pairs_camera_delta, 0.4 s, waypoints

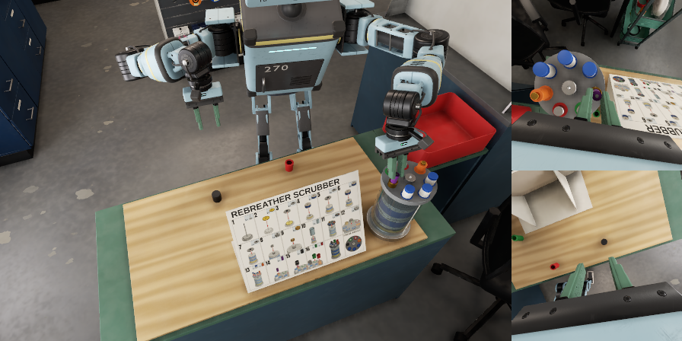R -145 -147 1046, 10 80 60, -97 20 -10, 44. L 400 7 950, 16 84 53, -96 25 -11, 16. Base. Camera 1084, -5 -62 -78

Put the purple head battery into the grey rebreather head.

L: position x=+0 y=+1 z=+3 rotation rx=-0.1 ry=+0.0 rz=+0.1 grip=-6 | base forward=+0 left=+0 turn_left=+0.0
